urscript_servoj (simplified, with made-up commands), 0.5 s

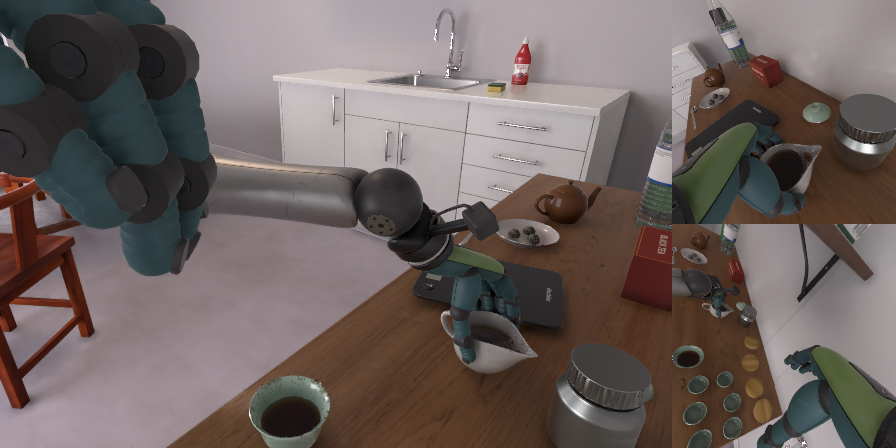R joints 75 15 -49 92 50 -96 33, 595 0 361, 0 0 -100, 91 42 0, 96, tips 15 -12 123, 21 106 124, 4 106 125, -13 107 122, -28 104 102. L joints 50 22 -23 45 8 -56 69, 770 396 53, 28 -21 -94, -57 -82 1, 66, tips 16 -7 124, 21 -88 125, 4 -89 125, -13 -84 122, -28 -84 109. Camera 733 -75 408, -29 86 -42, 95 32 0
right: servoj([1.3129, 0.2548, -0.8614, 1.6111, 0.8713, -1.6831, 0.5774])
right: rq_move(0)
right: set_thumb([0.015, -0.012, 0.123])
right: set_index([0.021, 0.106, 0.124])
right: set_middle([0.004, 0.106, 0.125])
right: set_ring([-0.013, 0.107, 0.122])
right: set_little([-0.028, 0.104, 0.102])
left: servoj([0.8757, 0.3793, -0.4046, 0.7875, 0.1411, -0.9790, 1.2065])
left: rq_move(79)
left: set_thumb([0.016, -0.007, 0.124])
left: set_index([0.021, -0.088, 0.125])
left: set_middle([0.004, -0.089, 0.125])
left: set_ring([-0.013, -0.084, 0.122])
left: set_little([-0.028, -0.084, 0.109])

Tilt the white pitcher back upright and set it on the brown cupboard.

left: servoj([0.8734, 0.3661, -0.4066, 0.7486, 0.1231, -0.9451, 1.2237])
left: rq_move(113)
left: set_thumb([0.016, -0.006, 0.125])
left: set_index([0.021, -0.089, 0.125])
left: set_middle([0.003, -0.090, 0.125])
left: set_ring([-0.013, -0.085, 0.122])
